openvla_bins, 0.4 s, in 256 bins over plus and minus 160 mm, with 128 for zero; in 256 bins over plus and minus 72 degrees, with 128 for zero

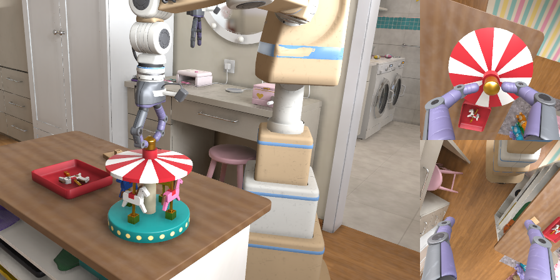R -54 -377 1481, -5 95 30, -14 29 -95, 126, tips 0 -74 146, 0 74 147. L -135 12 862, -5 95 30, -34 26 -90, 36, tips 0 27 130, 0 -26 131. Base. Camera 1177, 5 -95 -30

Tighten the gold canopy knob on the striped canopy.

128 128 128 128 128 128 255 128 128 128 128 128 128 128 128 127 133 48 104 73 128 128 128 128 128 128 128 128 128
